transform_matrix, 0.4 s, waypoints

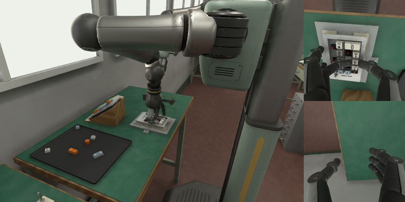R 414 -334 172, -1 0 -100, 1 100 0, 72, tips 0 -45 145, 23 44 147, 0 44 147, -23 44 147. L 315 51 36, 0 -7 -100, 2 100 -7, 12, tips 0 18 129, 23 -80 144, 0 -12 131, -23 -79 144. Base. Camera 51 759 479, 33 -85 -41, -93 -38 3
right matrix: -1.000 0.006 -0.005 0.414 0.006 1.000 -0.002 -0.334 0.005 -0.002 -1.000 0.172; gripper: 0.072; thumb: 0.000 -0.045 0.145; index: 0.023 0.044 0.147; middle: 0.000 0.044 0.147; ring: -0.023 0.044 0.147
left matrix: -1.000 0.016 0.001 0.315 0.015 0.997 -0.074 0.051 -0.002 -0.074 -0.997 0.036; gripper: 0.012; thumb: 0.000 0.018 0.129; index: 0.023 -0.080 0.144; middle: 0.000 -0.012 0.131; ring: -0.023 -0.079 0.144
base: 0.000 0.000 0.000

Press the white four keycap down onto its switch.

right matrix: -1.000 0.007 -0.003 0.414 0.007 1.000 0.005 -0.333 0.003 0.005 -1.000 0.172; index: 0.023 0.044 0.146; middle: 0.000 0.044 0.146; ring: -0.023 0.045 0.148
left matrix: -1.000 0.008 0.002 0.316 0.007 0.998 -0.056 0.050 -0.003 -0.056 -0.998 0.045; gripper: 0.006; thumb: 0.000 0.011 0.129; index: 0.023 -0.103 0.129; middle: 0.000 -0.010 0.131; ring: -0.023 -0.102 0.129
